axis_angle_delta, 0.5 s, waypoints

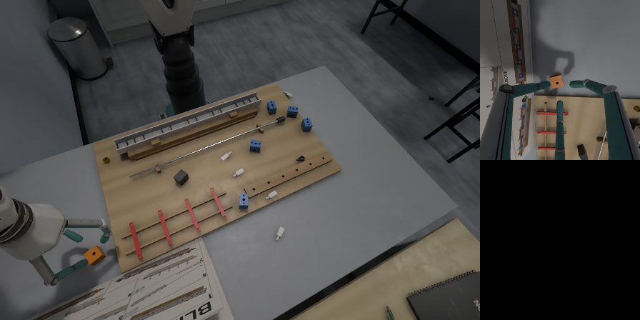R 607 -391 59, -1 1 -100, -89 45 1, 47, tips 0 -30 199, 26 15 199, -26 15 199. Base. Camera 819 -149 607, -43 23 -87, 43 90 3

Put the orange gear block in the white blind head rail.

position: 1.1 -2.1 -0.4; rotation: -0.01 -0.01 -1.00 42.7; gripper: 4.7; thumb: 0.0 0.0 0.0; index: 0.0 0.0 0.0; middle: 0.0 0.0 0.0
